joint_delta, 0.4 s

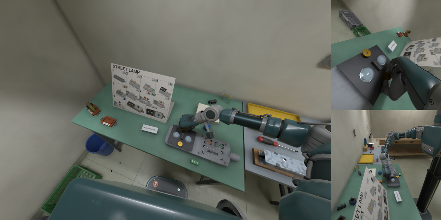R joints 73 47 -105 105 99 -36 -52, 424 -43 893, 4 2 -100, -10 99 1, 8, tips 14 32 107, 20 64 109, 7 45 69, -10 42 62, -21 41 56. Torso joints 800. Base. Camera 124 10 1510, 56 12 -82, 20 -98 0

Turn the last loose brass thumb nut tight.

R500501500501497504502507t505495500i497504500m500500499r500500500l500500500 B500500500
